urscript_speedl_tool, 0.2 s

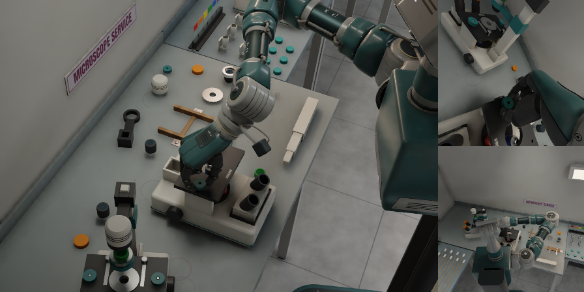R 9 1034 848, -1 100 1, -93 -1 -37, 13, tips 18 27 124, 15 65 126, 7 45 69, -10 42 62, -22 41 56. Base. Camera 1186, 4 73 68, 100 -5 0

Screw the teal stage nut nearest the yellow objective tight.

speedl(in_tool([0.000, 0.000, 0.000, 0.00, 0.00, 0.00]), a=5)
rq_move(217)
set_thumb([-0.044, 0.008, -0.001])
set_index([0.044, -0.008, 0.000])
set_middle([0.000, 0.000, 0.000])
set_ring([0.000, 0.000, 0.000])
set_little([0.000, 0.000, 0.000])
set_base([0.000, 0.000, 0.00])
